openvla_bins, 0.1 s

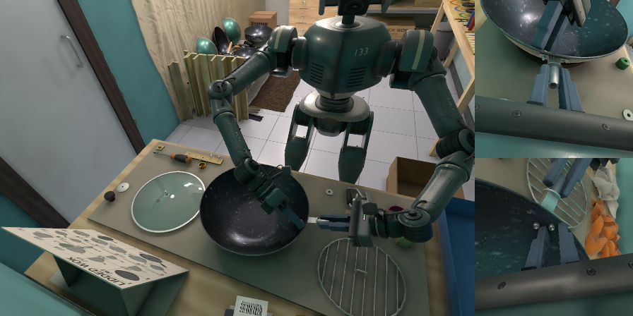R 174 186 726, 70 71 -4, 3 -9 -100, 15. L 243 178 708, -79 12 60, 39 -67 64, 14. Base. Camera 748, -10 -71 -69

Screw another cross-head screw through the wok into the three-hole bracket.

128 128 128 128 128 128 35 128 128 128 128 128 128 0 128 128 128
